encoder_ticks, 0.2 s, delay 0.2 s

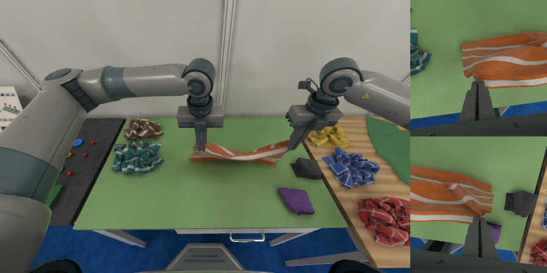R joints 76 60 -65 127 -88 104 -116, 476 -315 1033, 0 0 -100, 1 -100 0, 2. L joints 88 19 -81 118 91 -98 100, 471 12 1034, 1 0 -100, 1 -100 0, 3. Torso joints 742. Base. Head 0 48. Camera 135 -2 1466, 67 0 -75, 0 -100 0
2907,2732,1308,3488,1041,3233,732,2,3047,2263,1124,3393,3086,933,3181,3,742,0,0,2048,2049,2594

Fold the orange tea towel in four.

3048,2716,1250,3474,1136,3247,762,0,3125,2279,1145,3384,3174,923,3170,0,744,0,0,2048,2049,2594
